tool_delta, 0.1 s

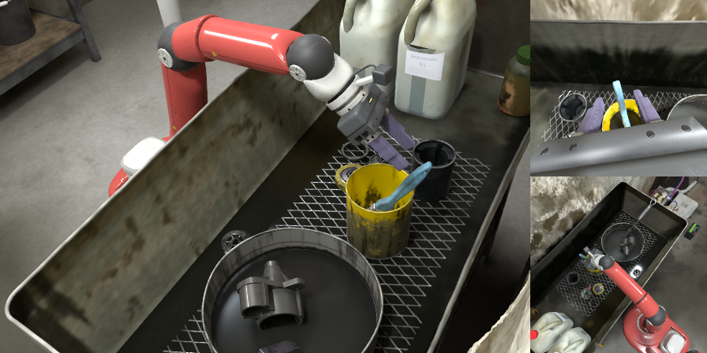R 158 628 647, 64 68 -35, -36 -14 -92, 53. Camera 852, -9 71 70, 99 12 0

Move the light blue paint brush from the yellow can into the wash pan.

R500500509500500500500
